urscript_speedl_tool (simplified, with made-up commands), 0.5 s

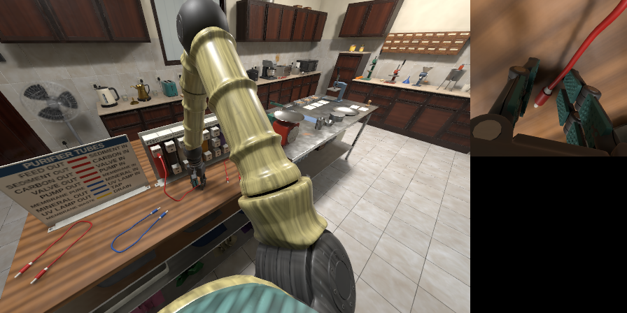R -202 650 615, 0 100 0, -98 0 21, 35. Base. Head -54 36. Camera 676, 0 59 80, 100 0 0

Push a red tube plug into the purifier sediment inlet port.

speedl(in_tool([0.000, 0.000, 0.010, 0.00, 0.00, 0.00]), a=5)
rq_move(174)
set_base([0.000, 0.000, 0.000])
set_head([0.00, 0.00])
